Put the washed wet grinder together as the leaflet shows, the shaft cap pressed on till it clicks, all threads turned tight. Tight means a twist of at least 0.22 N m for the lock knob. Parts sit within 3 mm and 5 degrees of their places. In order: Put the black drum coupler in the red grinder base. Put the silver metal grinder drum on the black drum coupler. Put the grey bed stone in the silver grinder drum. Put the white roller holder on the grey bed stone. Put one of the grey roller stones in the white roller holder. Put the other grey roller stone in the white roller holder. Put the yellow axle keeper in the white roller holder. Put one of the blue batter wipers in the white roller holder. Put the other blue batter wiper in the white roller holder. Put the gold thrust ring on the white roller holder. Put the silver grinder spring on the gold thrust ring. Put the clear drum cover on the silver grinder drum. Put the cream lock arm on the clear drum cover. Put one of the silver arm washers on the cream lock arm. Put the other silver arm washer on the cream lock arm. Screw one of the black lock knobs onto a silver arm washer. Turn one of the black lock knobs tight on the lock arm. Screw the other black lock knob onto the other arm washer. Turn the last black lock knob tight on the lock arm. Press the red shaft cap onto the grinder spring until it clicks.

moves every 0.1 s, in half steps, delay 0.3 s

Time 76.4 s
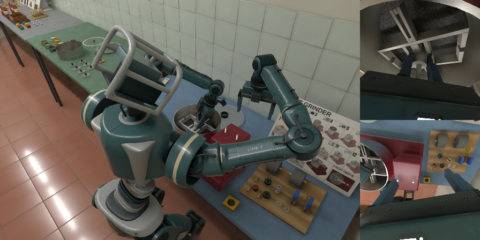C540 R568655435500600500589500454110e580623364 L514698470461592492518500402030e468624494

hold
L500504500
hold
hold
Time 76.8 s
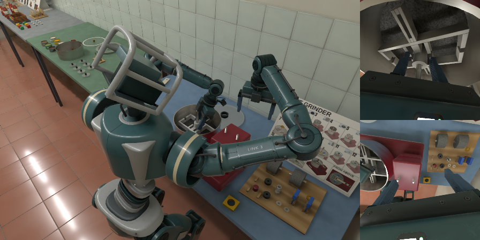C540 R569655435500600500589500454110e580623364 L514698470462592493518500402047e467624495

R531530494492506505460 L500488500500502502500
R561562489483514511500 L498470500
R573576486479516514500 L500434500
R571574486481516513500 L498406502e483452491
R565574487481514511500 L494396504e479448490
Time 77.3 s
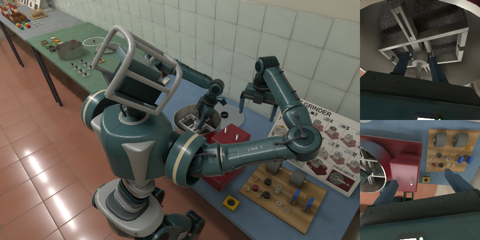C540 R573659434497600496587500451106e581624365 L514697470461592493517499402047e467624494

R561578489483514511500 L487404509500498500540e472454496
R553586490485512511500 L468424522502490494540e449456514
R545592492487510509500 L447442536505482488540e421456532
R541594493489508507500 L428460548507478487540e396462542
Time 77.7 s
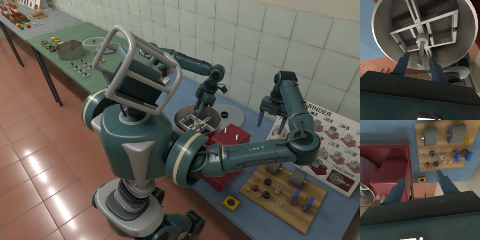C540 R588675432486597482581501441070e583631367 L513677470461592493517499402047e464616493

R539594495491508507500 L417472556507476485540e384470541
R535590495492508505500 L413476559507474485534e375480536
R529580494494506506500 L413474559507474485500e373488528
R518562495 L413474559507474485500e374496520
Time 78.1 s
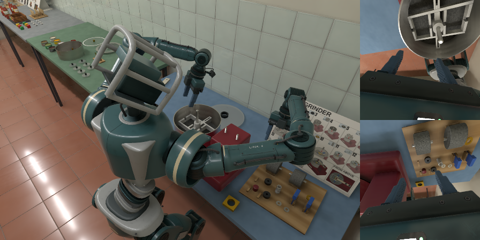C540 R598695430478594474576501435070e584637373 L501666479470595492530502405080e448606498

R506542498 L413476559507474485500e375506512
R500520500500500498500 L413476559507474485500e375516504
L413474559509476485500
L413474559509476485500
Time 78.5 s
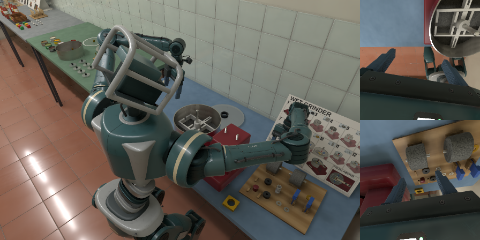C540 R603711429473592471574501433070e585644379 L482661491484598493549502413110e420603504

L419476556507476487500
L449486536505484492500
L483494515
R502502500
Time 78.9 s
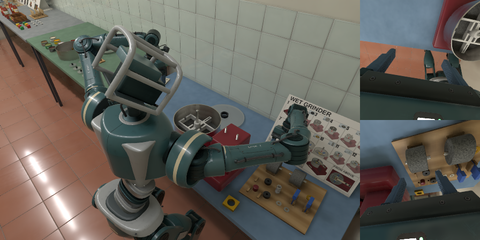C540 R603712429474592471574500433070e585645379 L463656503497600497564499423110e393609504

hold
hold
hold
hold
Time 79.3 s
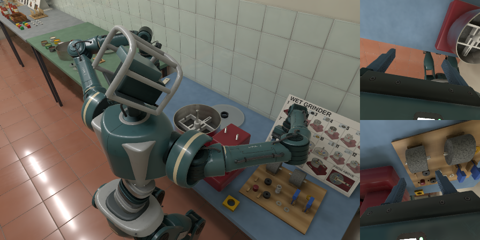C540 R603712429474592472574500433070e585645379 L459654506499600499567499426110e386613503

hold
L500500502
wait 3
R500520500
R500542500
R500552500
R500548500500502500500
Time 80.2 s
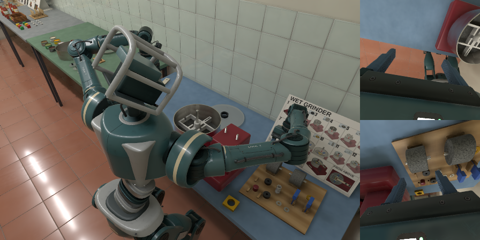C540 R603713429474592472574500433070e585646379 L459654506499600499567499426110e386613503

R500536500
R500522500500500500500e499500508
R500510500e500498506
L500500500
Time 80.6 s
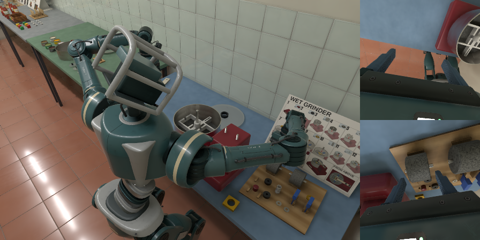C540 R603722429473592471573500432070e584650381 L459654506499600499567499426110e386613503

hold
R500500500500500500460
R500500500500500500460
R500500500500500500460
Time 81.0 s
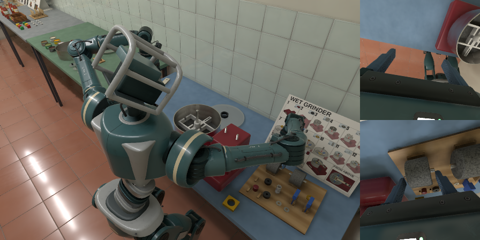C540 R603725429473592471574500432070e584650382 L459654506499600499567499426110e386613503

R500500500500500500460
R500500500500500500490
R500500500500500500490
R500500500500500500490
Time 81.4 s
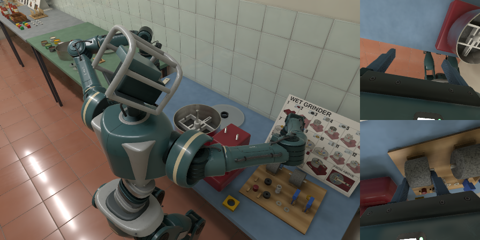C540 R603725429473592472574500432050e584650382 L459654506499600499567499426110e386613503

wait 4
R500480500
R500456500
R500420502
R500394502
R494384506e497452486
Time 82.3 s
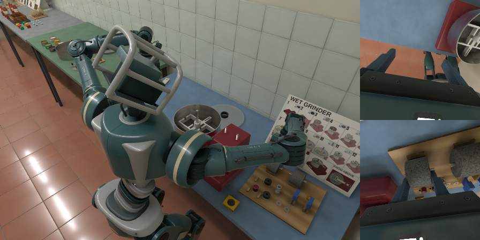C540 R603723429473592471573500432050e584650381 L459654506499600499567500426110e386613503

R485388509e496452496
R475390514e494456498
R464392519e494460504
R458392523500502500500e489450507
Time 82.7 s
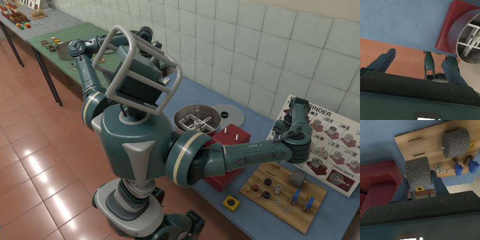C540 R602701430474592472573500432050e584642378 L459654506499600499567500426110e386613503

R458396525e483432515
R454404526e480434518
R445414530e482450521
R431438537500502502500e486468523
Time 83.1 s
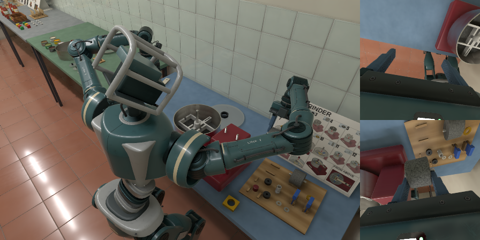C540 R594679434473592472573500431050e583632378 L459654506499600499567500426110e386613503

R416462543500504502500e486474525
R406476551e485478533
R402480552500504500500e485480541
R399484554e480480545
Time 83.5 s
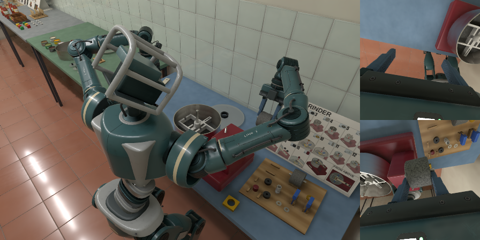C540 R581663440473592472572501431050e579621382 L459654506499600499567500426110e386613503

R399486554500504500500e478480550
R401486554e474482554
R401486554500502502500e469482556
R399484554500504502500e465482559
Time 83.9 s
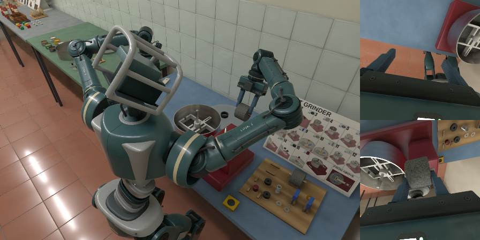C540 R560660451472592473571500429050e576617390 L459654506499600499567500426110e386613503

R399484554e463488563
R399490554500504500500
R401494554
R401496554
